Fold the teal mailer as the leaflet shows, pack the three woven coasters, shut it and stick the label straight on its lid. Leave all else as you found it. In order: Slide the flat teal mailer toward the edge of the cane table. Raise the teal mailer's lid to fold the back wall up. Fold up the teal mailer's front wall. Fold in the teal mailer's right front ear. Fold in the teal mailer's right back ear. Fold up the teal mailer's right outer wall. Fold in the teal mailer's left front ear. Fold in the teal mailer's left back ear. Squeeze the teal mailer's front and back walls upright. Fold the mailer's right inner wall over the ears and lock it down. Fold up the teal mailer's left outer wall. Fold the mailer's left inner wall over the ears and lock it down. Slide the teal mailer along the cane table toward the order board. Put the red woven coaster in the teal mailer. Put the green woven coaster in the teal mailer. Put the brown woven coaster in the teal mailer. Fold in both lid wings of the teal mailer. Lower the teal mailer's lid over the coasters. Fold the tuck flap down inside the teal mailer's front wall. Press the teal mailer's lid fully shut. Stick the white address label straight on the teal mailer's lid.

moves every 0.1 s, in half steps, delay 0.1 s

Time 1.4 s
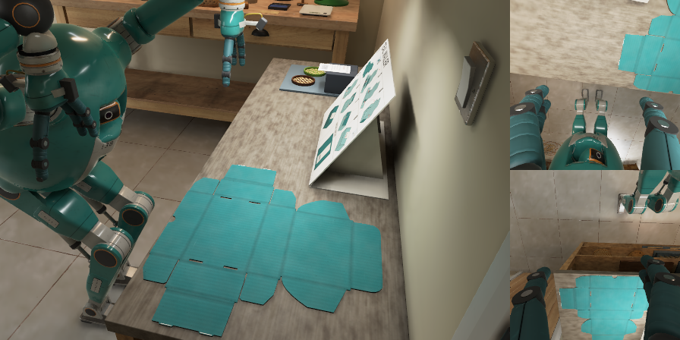C534 R419593398500600500516500599126t500425646i512574647m488574647e357570375 L488587489500600500484500401126t500575645i512426647m488426647e465548558

hold
R500496500 L500496500
R500488500e501492498 L500486500e505498498
R498474499e500478500 L498472499e505492498
R498462499e497466501 L498462499e504480497
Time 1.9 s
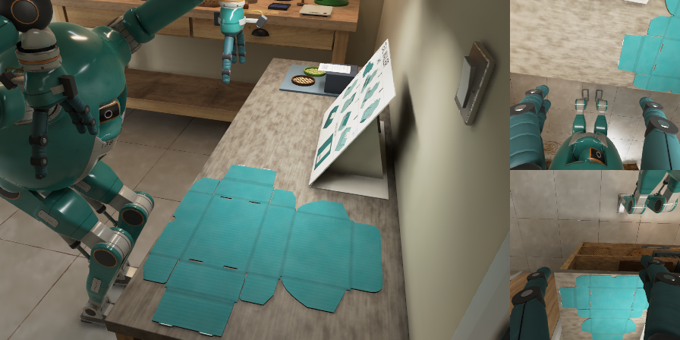C534 R419591398500600500516500599126t500425646i512574647m488574647e357569375 L488585489500600500484500401126t500575645i512426647m488426647e466548558

R499454502e500458500 L497454501501500498500e500472496
R499444502499500497500e498450504 L499442502e496462495
R500446500e496448503 L500444500e494460494
R498450499e496450503 L498448499e494460494
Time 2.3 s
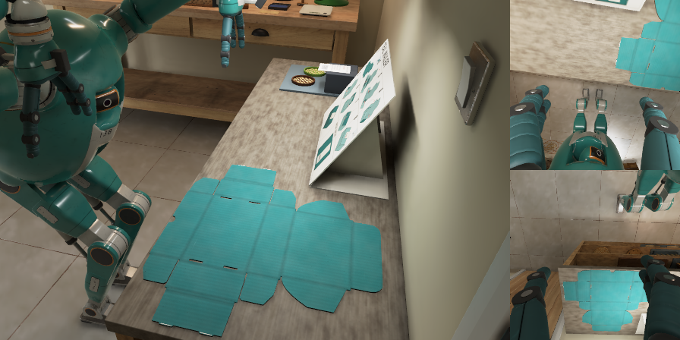C534 R419580399502600500516500599126t500425646i512574647m488574647e357560375 L488573490501600500484500401126t500575645i512426647m488426647e465542557

R500450500e496450503 L498450499498500499500e491458495
R500460500e497458501 L500458500e491462500
R499462502e498462499 L499460502e492462498
R497456501501500498500e496460500 L500456500501500498500e490458497
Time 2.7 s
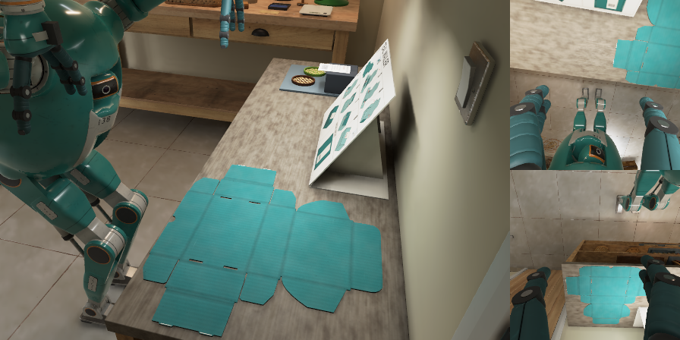C534 R419571399501600500516500599126t500425646i512574647m488574647e357550376 L487563490502600499484500401126t500575645i512426647m488426647e464533556

R498454499e496456500 L498454499e487454495
R498454499e497454501 L497454501e485454494
R500458500e497456501 L499456502e484456496
R499460502e497460501 L500458500e480456494
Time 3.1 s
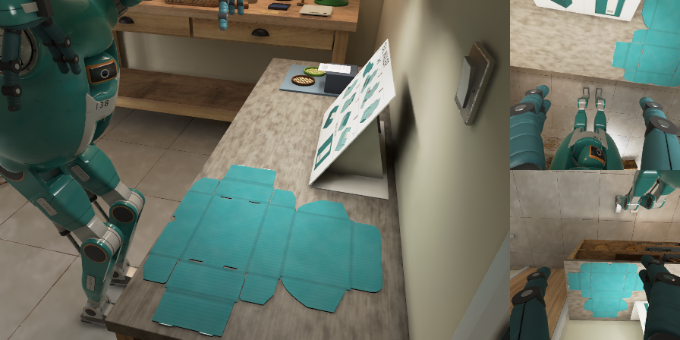C534 R418560399502600500516499599126t500425646i512574647m488574647e356538376 L487552490502600500484500401126t500575645i512426647m488426647e460521555

R499462502e497462501 L500464500e479460493
R500464500e497460501 L500464500e477464492
R503466499e493452505 L503468499e474466489
R504472500e489448508 L504478500e472470485
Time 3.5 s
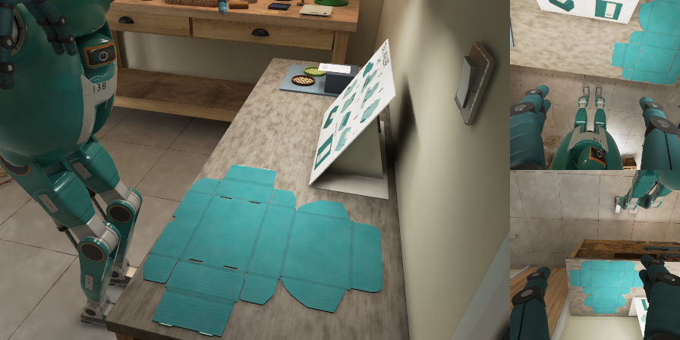C534 R418551399502600500516500599126t500425646i512574647m488574647e355529377 L487543490502600500484500401126t500575645i512426647m488426647e455513553

R504490500501500503500e491456509 L504496500501500503500e477484483
R507498499501500503500 L507506499500500504500
R504508497 L507514499
R503502499
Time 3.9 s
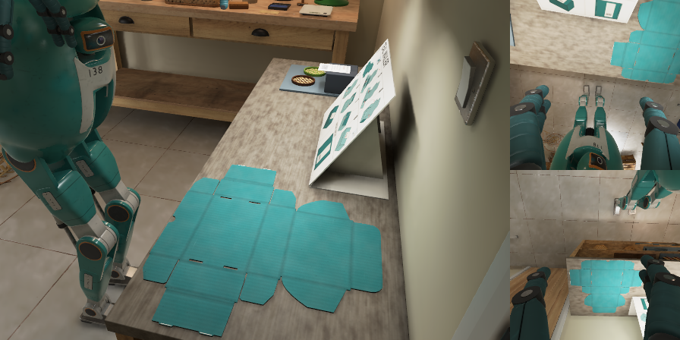C534 R419551399500600500516500599126t500425646i512574647m488574647e354522378 L488544490500600500484500401126t500575645i512426647m488426647e452511550

hold
hold
hold
B500498500
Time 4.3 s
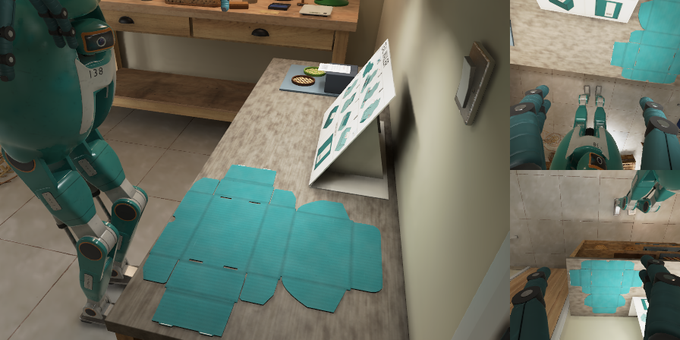C534 R419550399500600500516500599126t500425646i512574647m488574647e354523378 L488544489500600500484500401126t500575645i512426647m488426647e452512550

B501495499
B503490498
B504486498
B505482498
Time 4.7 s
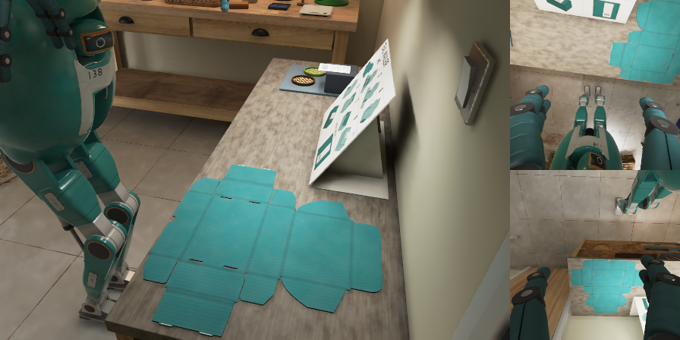C534 R419550396500600500517500599126t500425646i512574647m488574647e354523376 L488544486500600500484500401126t500575645i512426647m488426647e452512548

R499500497 B505479497
B506476496
B507473496
B508470495
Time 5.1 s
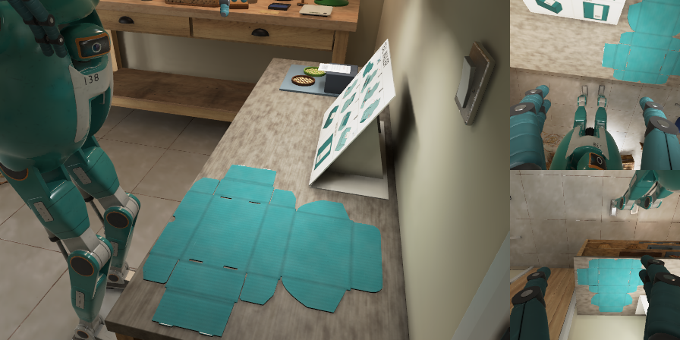C534 R419550384500600500518500598126t500425646i512574647m488574647e354523364 L489544474500600500483500401126t500575645i512426647m488426647e454511535

B508467495
B509466495
B509464495
B509463494
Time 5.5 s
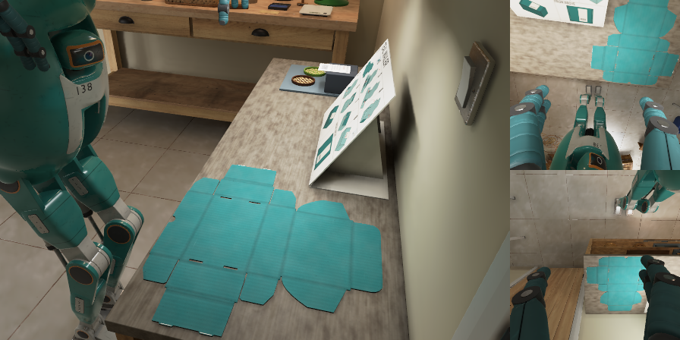C534 R418550370500600500519500598126t500425646i512574647m488574647e353523353 L489544459500600500481500402126t500575645i512426647m488426647e455511523

B509462494
B510461494
B510461494
B510462494
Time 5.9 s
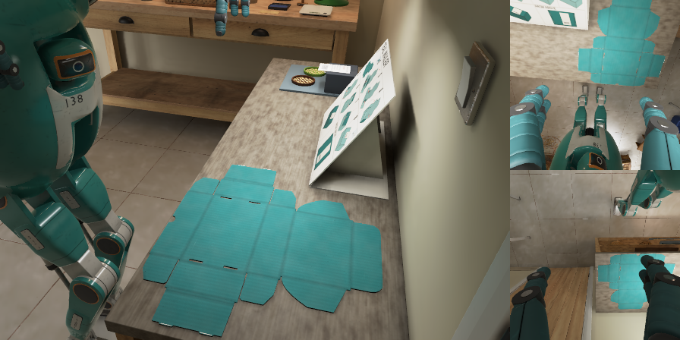C534 R417550349500600500521500598126t500425646i512574647m488574647e351523332 L490544437500600500479500402126t500575645i512426647m488426647e457511500

B510462494
B509463495
B509465495
B508468495
